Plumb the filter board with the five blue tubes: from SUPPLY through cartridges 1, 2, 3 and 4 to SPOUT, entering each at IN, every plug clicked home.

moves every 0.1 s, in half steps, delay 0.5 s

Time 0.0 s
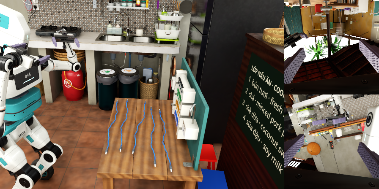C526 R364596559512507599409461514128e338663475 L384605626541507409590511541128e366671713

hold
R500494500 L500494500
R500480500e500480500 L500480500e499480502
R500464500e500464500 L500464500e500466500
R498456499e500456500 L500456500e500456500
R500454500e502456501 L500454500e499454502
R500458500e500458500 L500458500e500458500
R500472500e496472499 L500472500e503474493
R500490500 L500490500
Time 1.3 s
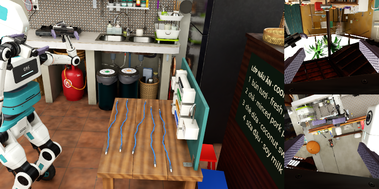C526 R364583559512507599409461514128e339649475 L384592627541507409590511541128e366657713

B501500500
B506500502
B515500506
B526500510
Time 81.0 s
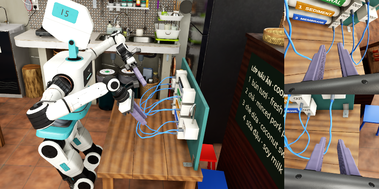C526 R507658497556580521500526403028e408627446 L507650587556567452499443418028e454605693

hold
hold
hold
hold
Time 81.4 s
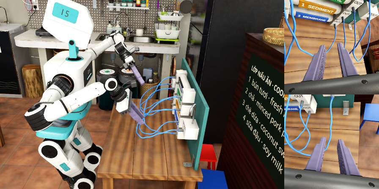C526 R506658496556580521500526403028e407627446 L506650588556568453500443418028e454605694

hold
hold
hold
hold
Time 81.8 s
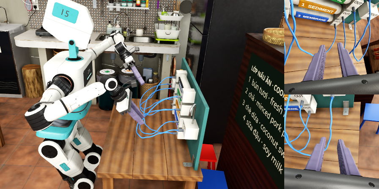C526 R506658496556580521500526403028e407627446 L506650588556568453500443418028e454605694

hold
hold
hold
hold
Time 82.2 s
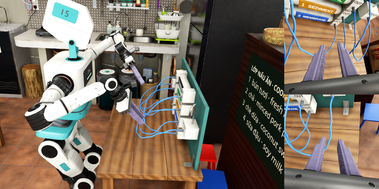C526 R506658496556580521500526403028e407627446 L506650588556568453500443418028e454605694

done
